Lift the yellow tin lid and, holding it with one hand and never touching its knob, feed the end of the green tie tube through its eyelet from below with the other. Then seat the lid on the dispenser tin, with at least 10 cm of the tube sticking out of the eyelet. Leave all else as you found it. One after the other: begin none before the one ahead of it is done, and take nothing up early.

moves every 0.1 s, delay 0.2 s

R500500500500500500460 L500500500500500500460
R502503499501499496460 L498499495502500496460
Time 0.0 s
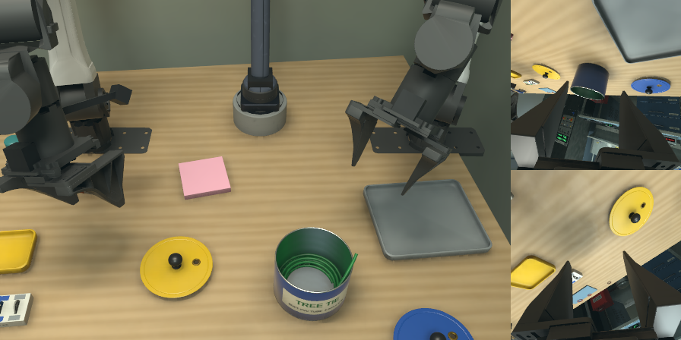C545 R450621356515590460590470467075 L545620365458578454581511443075

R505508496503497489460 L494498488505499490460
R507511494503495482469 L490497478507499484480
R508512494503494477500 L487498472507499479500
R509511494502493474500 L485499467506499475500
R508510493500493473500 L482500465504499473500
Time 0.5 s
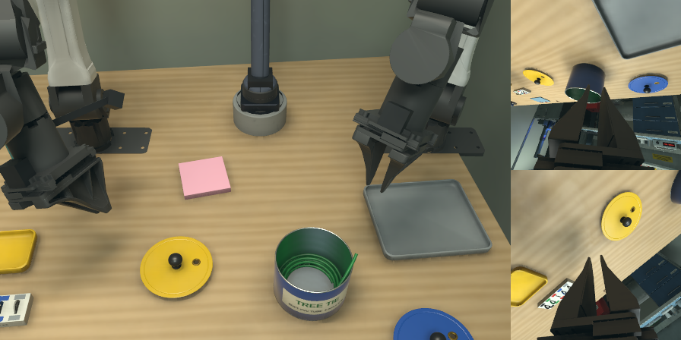C545 R452624354531587463585457470014 L542619359470586459583502444018

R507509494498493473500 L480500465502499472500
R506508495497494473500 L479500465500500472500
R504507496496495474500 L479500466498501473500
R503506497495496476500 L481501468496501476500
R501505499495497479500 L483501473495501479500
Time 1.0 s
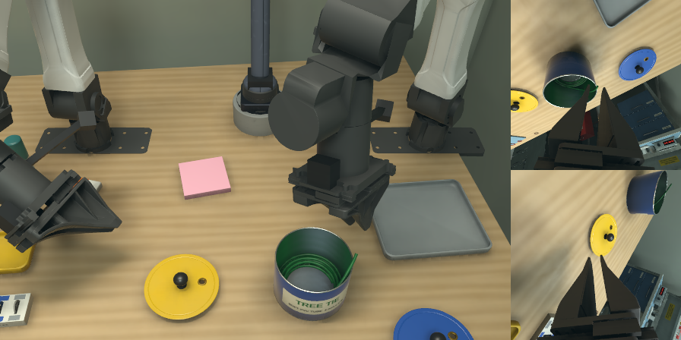C545 R456628352572562467559421481014 L532618341514591461576465445018

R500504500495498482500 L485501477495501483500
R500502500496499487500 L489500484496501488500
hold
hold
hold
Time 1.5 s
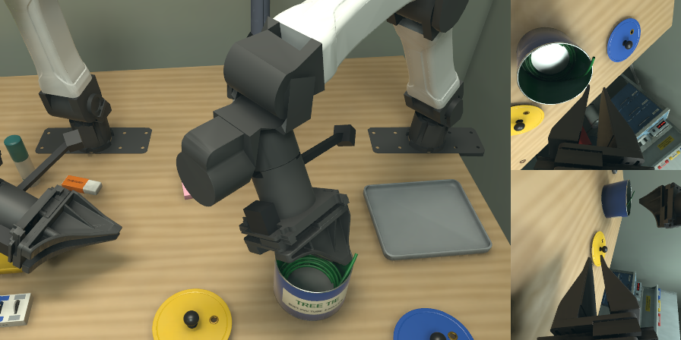C545 R456630351586540467538408490014 L527618331534582454564444447018

R500500498
R505497487497499501500
R511493474493498504500 L499501500500500499500
R517492461492498505500
R520497457494499503500
R518510462500501500500
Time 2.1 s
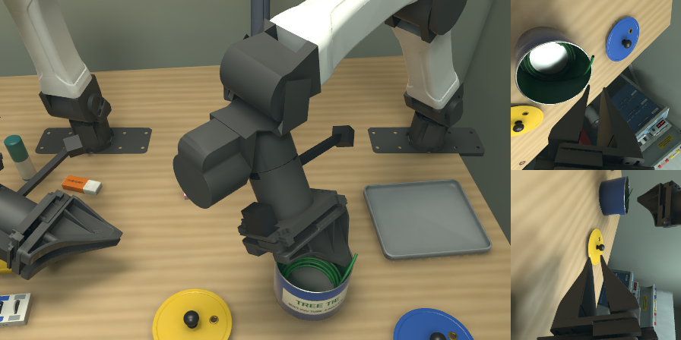C545 R458629347585540466540409493014 L526618331534582454564444447018

R516521471505502498500
R512528481509502497500
R509527488509502497500
R505518494
R503508497503500500500
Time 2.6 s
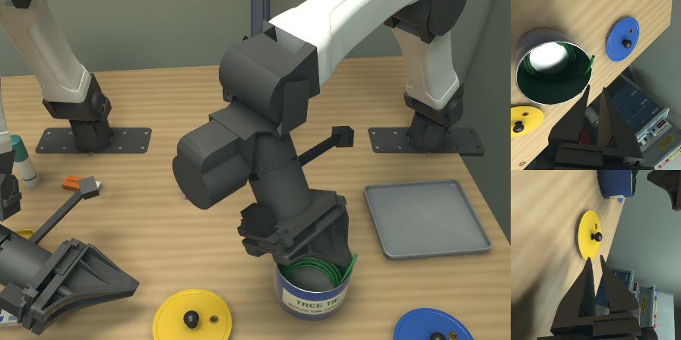C545 R466635331585540466539409491014 L526618331534582454564444447018

hold
hold
R505510502501501500500
R509517504502501499500
R510518504
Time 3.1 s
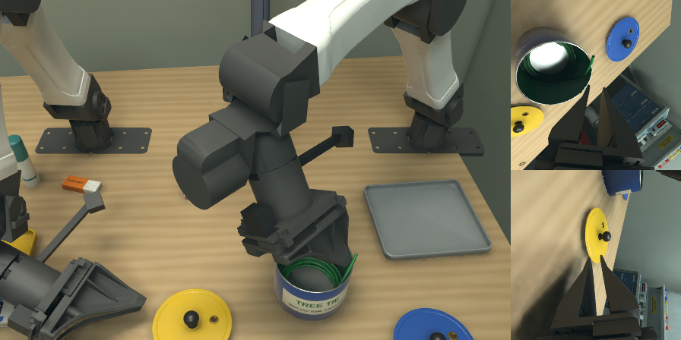C545 R467638330585540467538409487014 L526618331534582454564444447018

R508513501501500500500
R507506498
R509505497
R510504497
R510503497501500501494
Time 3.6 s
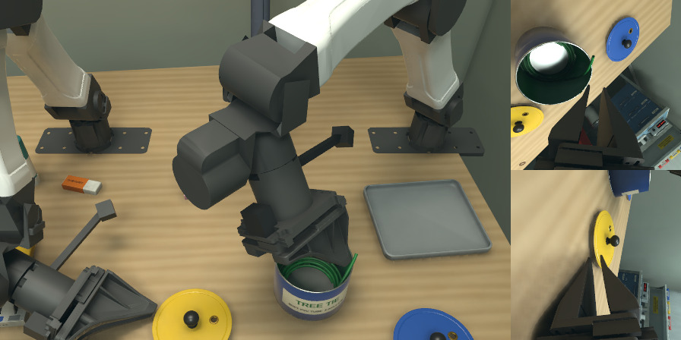C545 R470642330585539466537408487014 L526618331534582454564444447018

R508504499
R504504500
R501503500500500500500
hold
R502500501500500498500
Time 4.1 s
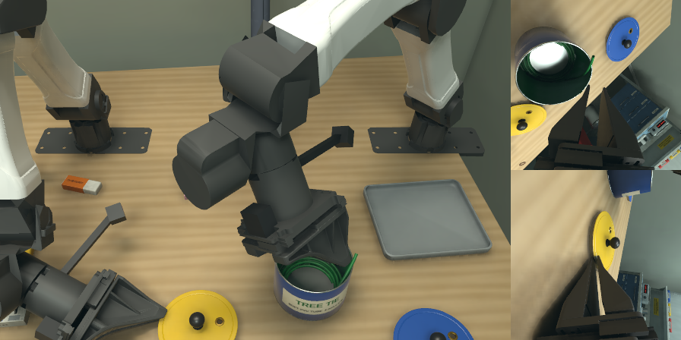C545 R473642329585540466537408487006 L526618331534582454564444447018

R503498503500499496500
R504497504500499494500
R505495503499499494500
R506493501498499494500
R506490499498499494500
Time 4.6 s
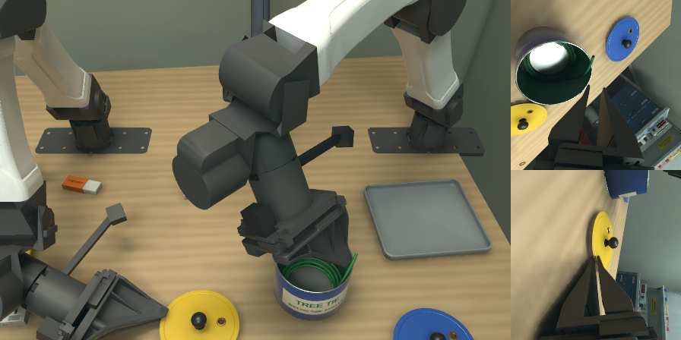C545 R474642329587535466533406488006 L526618331534582454564444447018

R505490499499500493500
R505491500499500494494
R505492499499500497500
R505492497499499500500
R505494497499500502500
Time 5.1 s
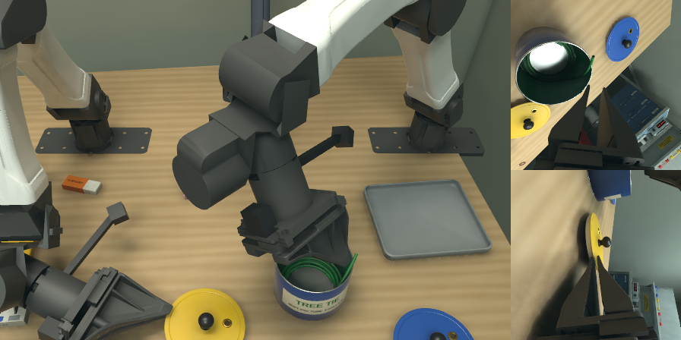C545 R476637328590526465524403491001 L526618331534582454564444447018

R506495497
R505495497500500502500
R504494497500500502500
R504490497500500502500
R504486497
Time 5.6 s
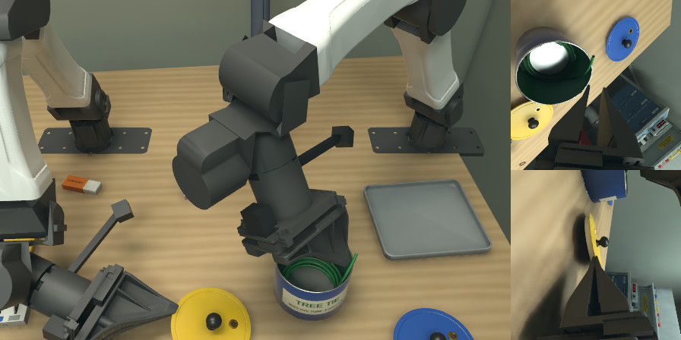C545 R478635327590528466526404491000 L526618331534582454564444447018

R505482497500500501500
R505482497
R504487498
R502492498
hold
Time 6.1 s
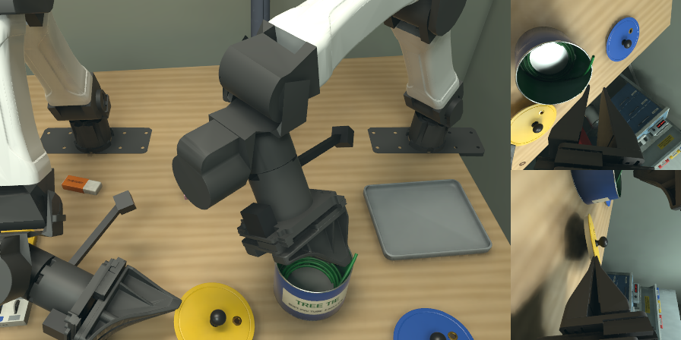C545 R480630327589530466528405489000 L526618331534582454564444447018

hold
R500485496500500500500
R499474495502501501500
R499466494505502502500
R498466496508503503500
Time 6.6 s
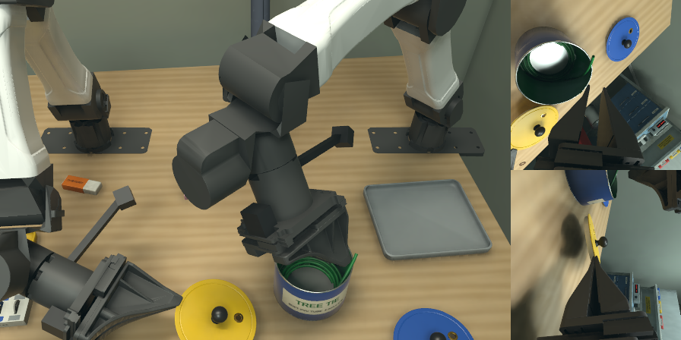C545 R480627326589531466528405488000 L526618331534582454564444447018

R498471498511504505500
R498476500513505506500
R495479500515506508500
R495481501515507509500
R495482502514507510500
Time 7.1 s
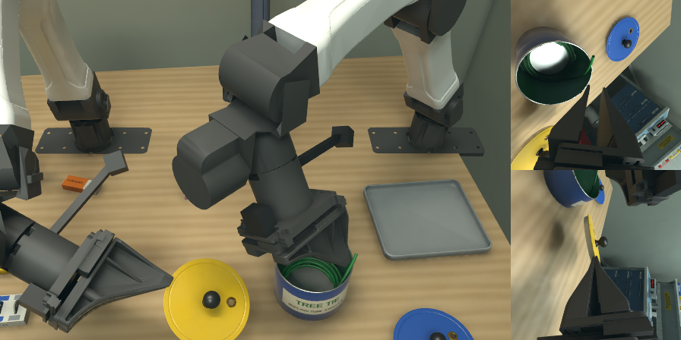C545 R479614325583546467535413466000 L526618331534582454564444447018

R495484504512506510500
R494486504511505509500
R495489504509504507500
R498491503505503504500
R500493501
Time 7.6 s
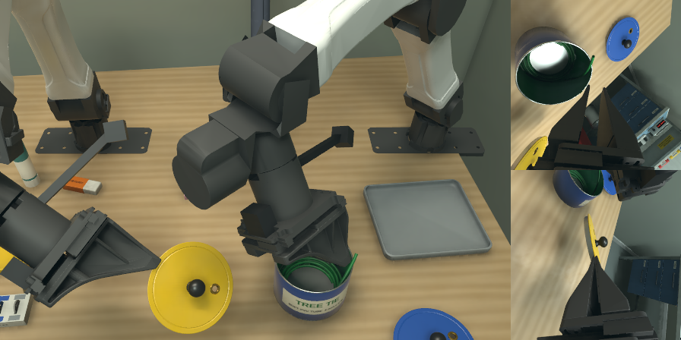C545 R476609326571564472543428445000 L526618331534582454564444447018

hold
hold
L501511501497499501500
L503520501494499502500
L506521501495499502500
L507513498
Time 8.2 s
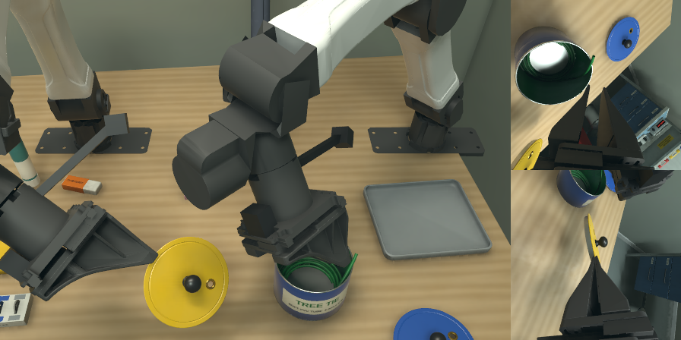C545 R475609327570566472543430443000 L526621331534582453564444448018

L505507496
L506506496
L508505496500501499500
L508503496501503498500
L505500497503506496500
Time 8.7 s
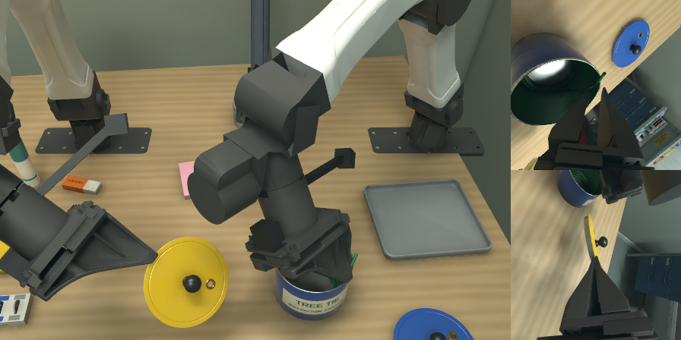C545 R475609327570566472543430443000 L529627330533581451566443450018

L501496499503508495500
L500494499503509494500
L500494498503509494500
L499492498504512493500
L499492499505514491500
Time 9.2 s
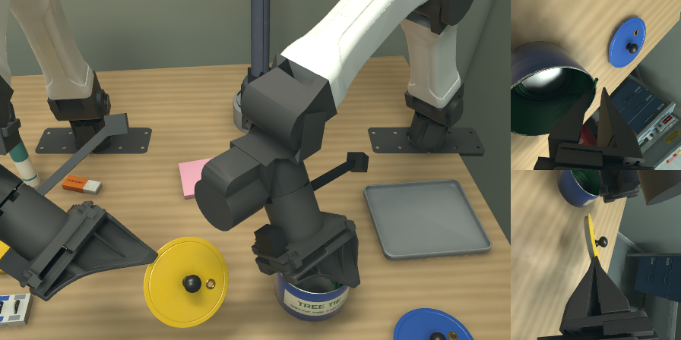C545 R475609327570566472543430443000 L530627330533581451555441441018

L501492499505515490500
L502493498505514491500
L502495498503509494482
hold
hold
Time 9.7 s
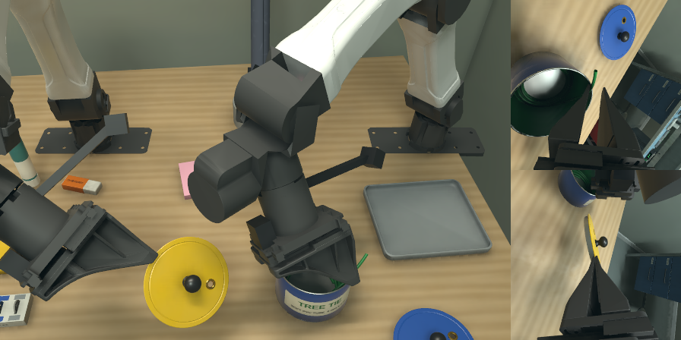C545 R475609327570566472543430443000 L530625329533580450534441427018

hold
L499495503
L495490505
L491485507
L489482507
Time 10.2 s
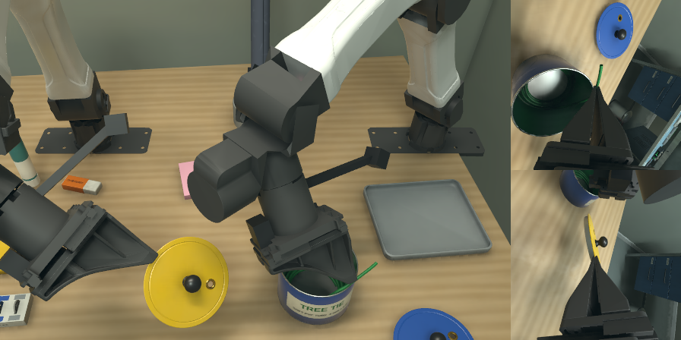C545 R475609327570566472543430443000 L530624329533580450532441426001

L491487506
L495494504
hold
hold
hold
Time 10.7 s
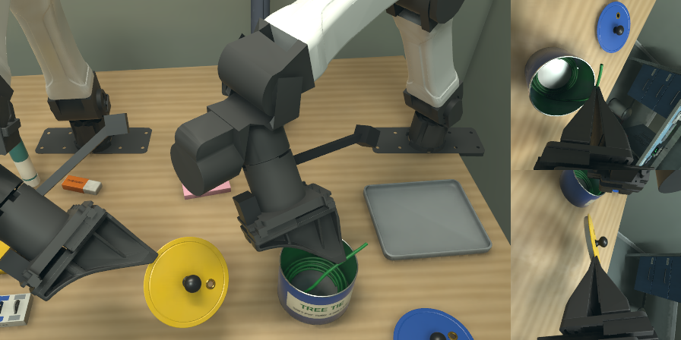C545 R475609327570566472543430443000 L527618332533580450532441426001

R507493497500499500500 L498500499499507499500
R514490494501499499500 L496501500498514499500
R521487492501498499500 L496501501497521498500
R525486493501498499500 L495500501496524498500
R527486494501498500500 L494500500495525498500
R529485494501498500500 L493501500494526498500
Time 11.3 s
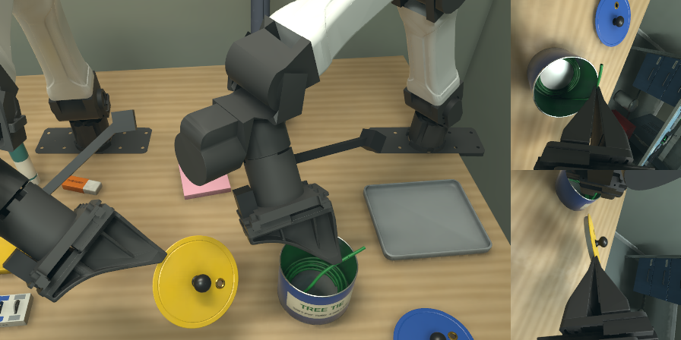C545 R480606325570566473544430443000 L525619332526579445519440423001

R530486495500498501500 L493502501493526497500
R532486496500498502500 L492502502493526497500
R533488498500498502500 L492501502492525496500
R533489499500499503500 L492499501491525496500
R534492501500500503500 L492499502490525494500
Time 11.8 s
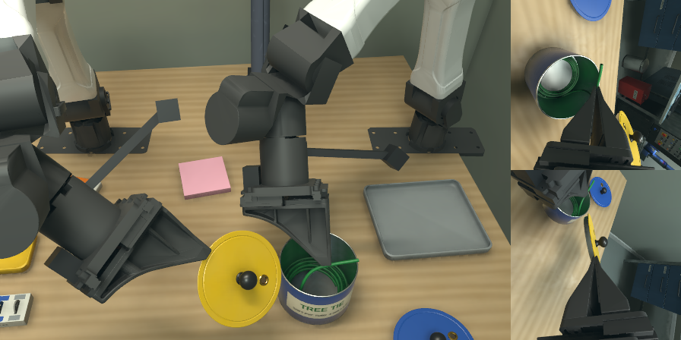C545 R494599322570567476547431444000 L522620333501572430482432429001

R534494502500500504500 L493499502489524493500
R534496503501501504500 L493500503489523492500
R533496504502502505500 L494500503488522491500
R529498506502502504500 L495501503489520490500
R526499506502502504500 L496502503490517490500
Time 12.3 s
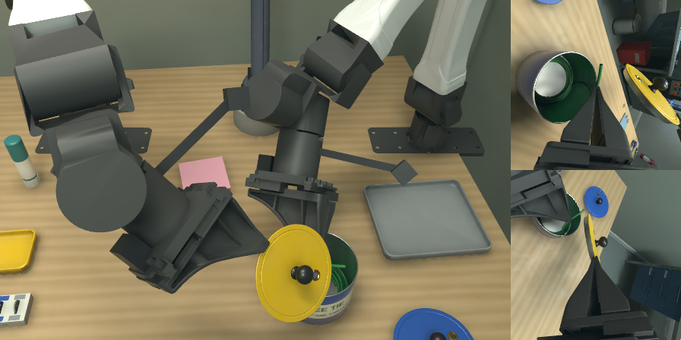C545 R508597323566571476551434444000 L520620333481561423454426452001

R521500506502502504500 L497502503491514491500
R518500504502502503500 L498501503492511493500
R512500503 L498500503495507496500
L499500502498504498500
hold
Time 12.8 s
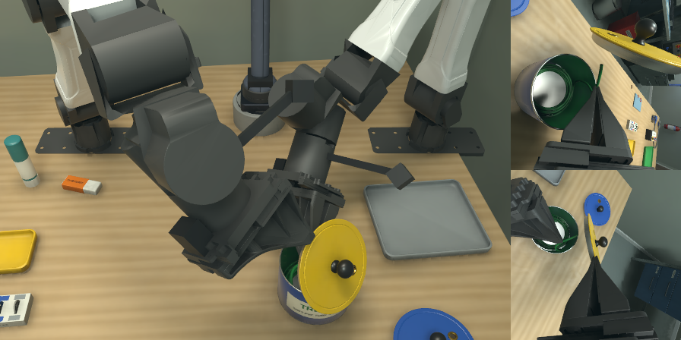C545 R520597325560576476553440440000 L518621334469552420433429479001

hold
R498501500500497498500
R496502500501495497500
R497503501502496500500
R498502501503499504500
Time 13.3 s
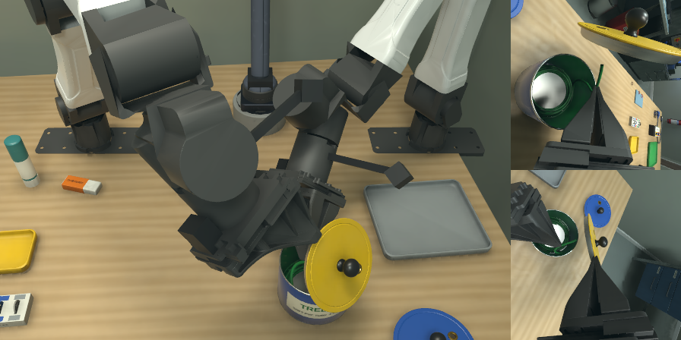C545 R520597325560576477553440440000 L518621334469551420432429481001

R498501500503501506500
R497500498503502506500
R499500499502501504500
hold
hold
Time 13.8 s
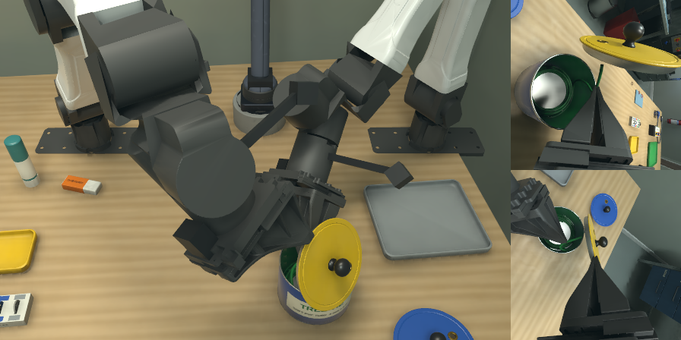C545 R518598326556581482558446438000 L518621334469551420432429481001

R502499501 L504500499
L507499497
L509498495500500499500
L508497495
L506497496
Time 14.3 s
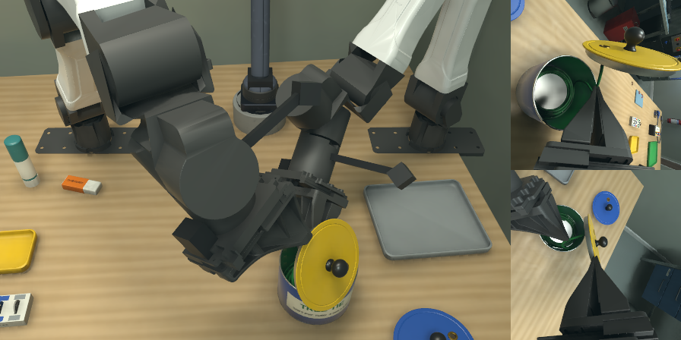C545 R518598326555581482558447438000 L520621334469552420432429481001

L505497497
L504497497
L504496497
L503496497
L503494496500500501500
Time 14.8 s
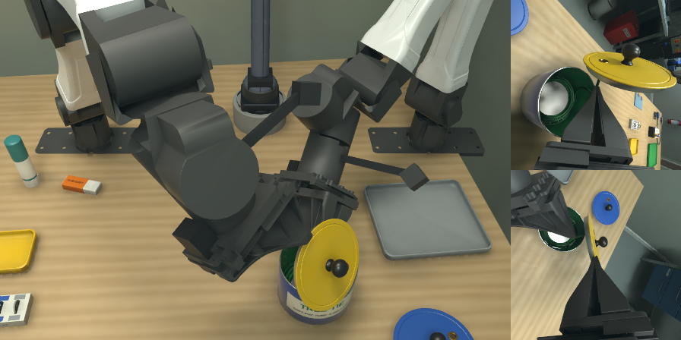C545 R518598326555581482558447438000 L522619332469552420431430481001

L503493495
L504492495
L503494497
hold
hold
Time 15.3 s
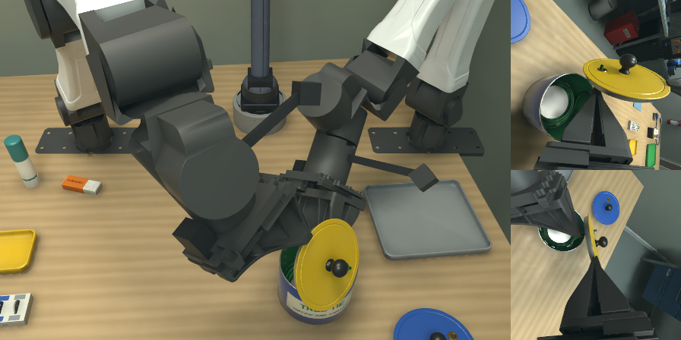C545 R518598326555581482558447438000 L524618330469552420432430481001

hold
R499500503500500501500 L498500501500501500500
R497500506501499502500 L496502502
R496501508501499502500 L496503502501501500500
R496501508501499502500 L496505503
R496501507501500502500 L497504503
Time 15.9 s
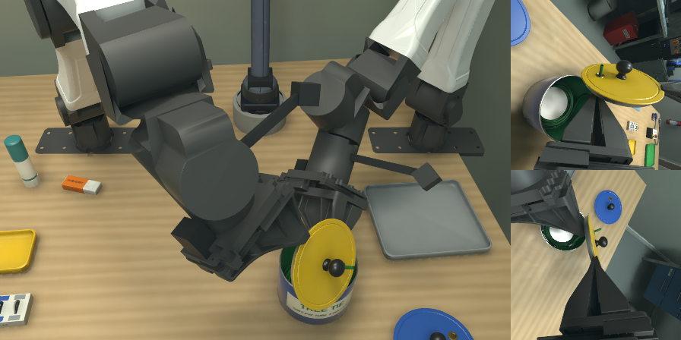C545 R517599327554583483559449438000 L523617330468552420432429481001

R497500506501500502500 L498503503
R498498505 L499502502500500501500
L501502501500500501516
R500496504 L501502500
hold
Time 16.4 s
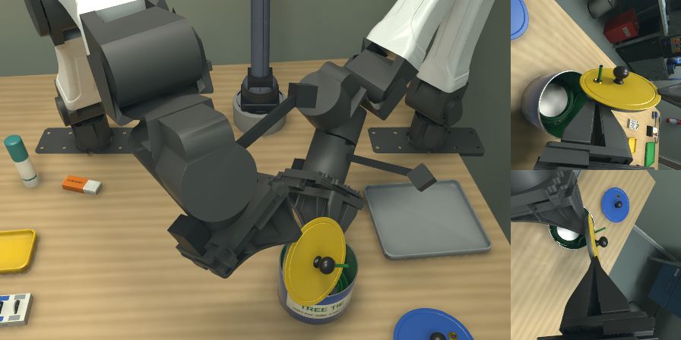C545 R516600328551585484560452437000 L523618331468552421432429481001

hold
L500500502
L502497507
L504493513
L507487521
R500497503499498500500 L508485524500500500500
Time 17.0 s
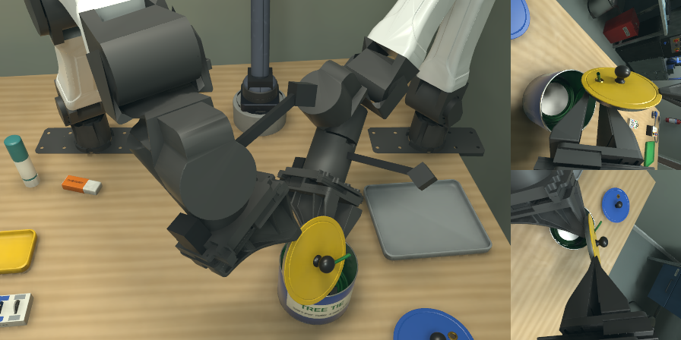C545 R516600328551585485560452436000 L523617333467552421432429481017

R500496502495493499500 L503490521501502499500
R500495501490487497500 L496497515502504497500
R500496501487482496500 L494503512502505495500
R498498500487481496500 L493503510502505495500
R497498498486481496500 L493502509502505496500
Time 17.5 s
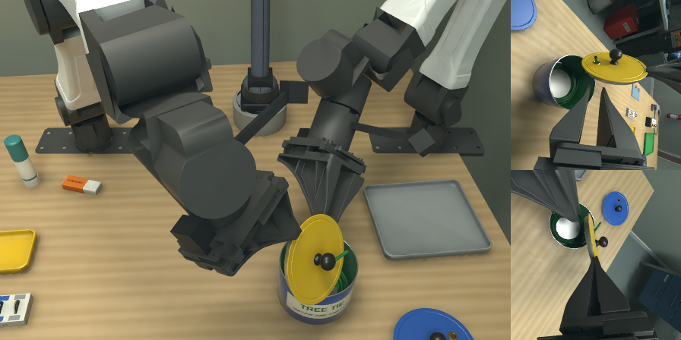C545 R516600329555582484567445450000 L523614342466554423429431483017

R496498497486481495500 L493500508502504496500
R496502498488480494500 L494500506501503495500
R495505498490480493500 L495499503501502495500
R494507497491480490500 L499498499501501495500
R493509496494482487500 L502496496501499495500
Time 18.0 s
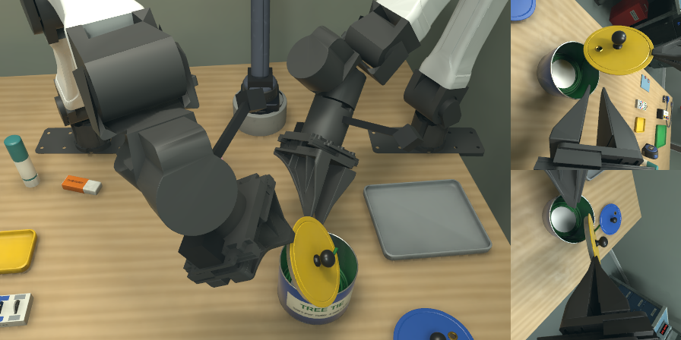C545 R514601328565575487574434485000 L521615345466559427423437485017

R490512496497484484500 L503494493501498494500
R489514495501486482500 L504493490501497495500
R489515494505489481500 L504492487501497495500
R490515494509493481500 L504492486501497496500
R491513496512497483500 L505492485502497496500
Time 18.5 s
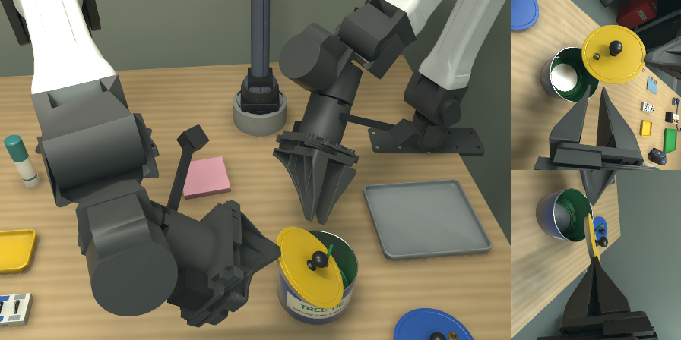C545 R509607325583556502556417504000 L522613342472563427419444482017

R493511497514499486500 L505492486502497497500
R494510498514500490500 L504493488501497497500
R495509499512500493500 L503495491
R497506500508500495500 L502498494
hold
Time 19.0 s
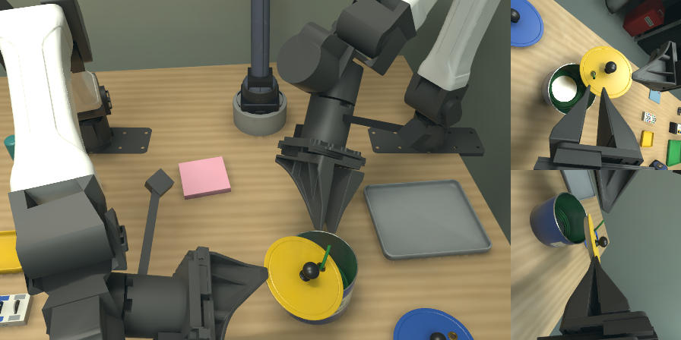C545 R506612324592537513538408489000 L524610336478565428418448477017

hold
hold
L502499494502498500500
L503500489503497501500
L502504490503497501500
L499507494
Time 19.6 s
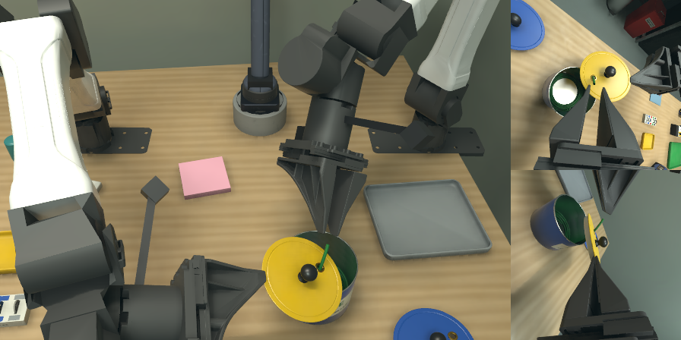C545 R506612324593535514536408486000 L525609334480566428418448475017

L497508496
L497507495500500500500
L497506496
L498505497
hold
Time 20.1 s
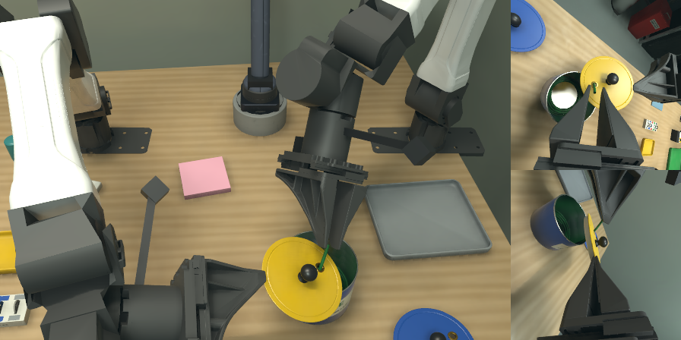C545 R506613324593535514536408486000 L524612332481568429419448473017

hold
hold
L500503500500501500483
hold
hold
hold
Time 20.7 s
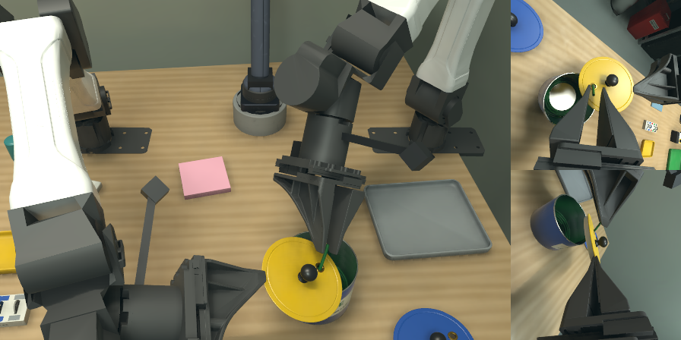C545 R506613324593535514536408486000 L524613331480567429419448474001

hold
hold
L500501500500500500517
hold
hold
hold
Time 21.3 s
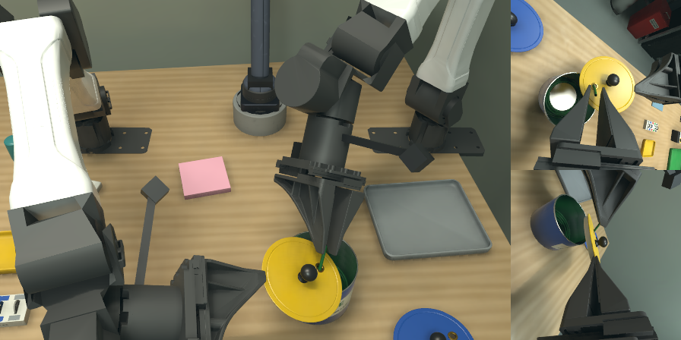C545 R506613324593535514536408486000 L523613331480567429419448474017

L501497501
L503489504
L506484506499499501500
L507482506
L505486505
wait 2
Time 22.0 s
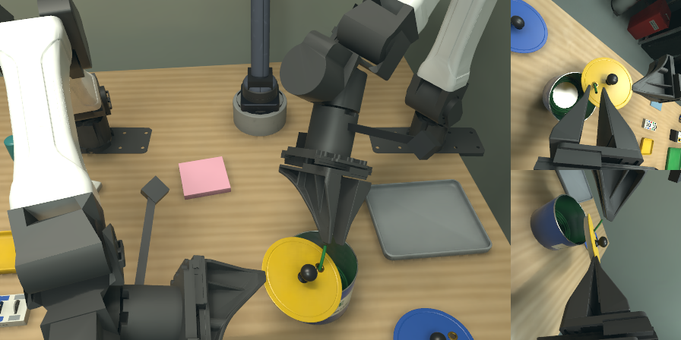C545 R506613324593535514536408486000 L526609333480567429419448473017

hold
L496502498502501499500
L493508496505502498500
L491512495
L495512496
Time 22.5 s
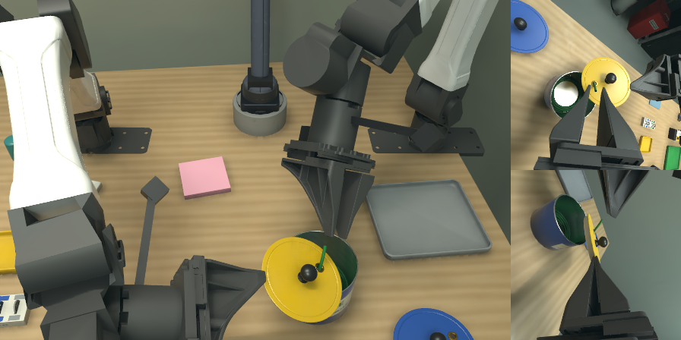C545 R506613324593535514536408486000 L526609333480568430418449473017

L497510496501500499500
L497509496
L498509497
L498507498
hold
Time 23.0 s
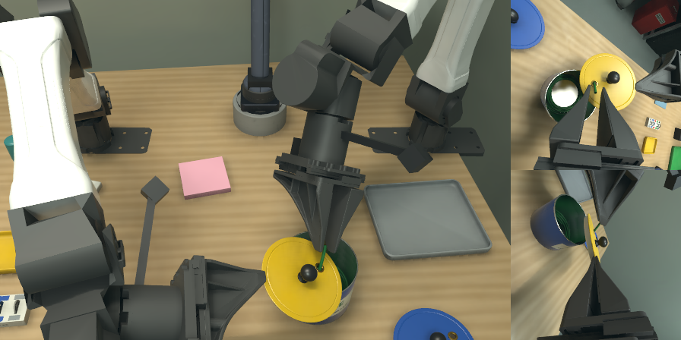C545 R506613324593535514536408486000 L523614332480571432417451472017

hold
hold
L500502499500500500483
hold
hold
hold
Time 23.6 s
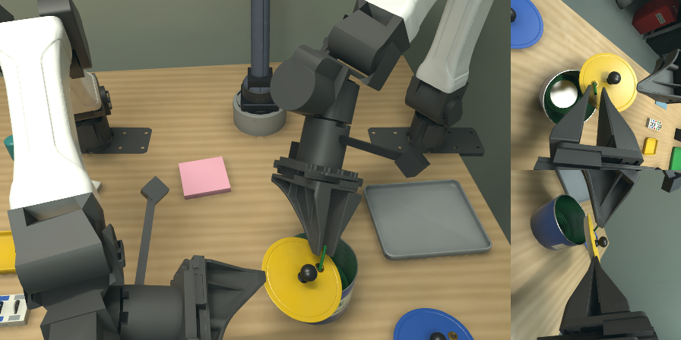C545 R506613324593535514536408486000 L522614331480570432418450472003

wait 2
L502495502
L503487505500500500500
R500501501 L506482506499500501500
L507482506499500502500
R501500503499499496500 L512489508503500503500
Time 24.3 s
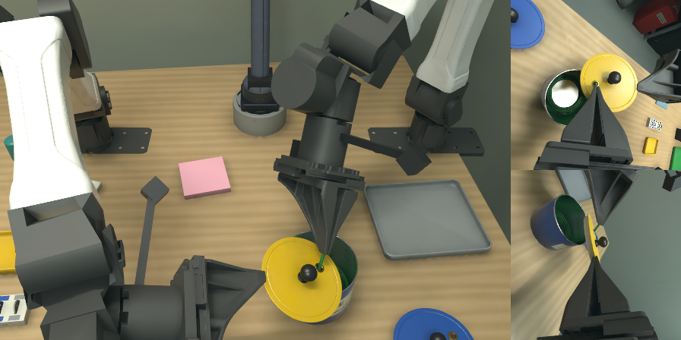C545 R506613324593535514536408486000 L523612333481571432417451472001

R504499507495498492500 L518497511507500504500
R503500511493498490500 L523502513510500505500
R503499513492498489500 L525503514510500506500
R503498513492498490500 L526504515511499506500
R502498513493497491500 L526504515510498507500
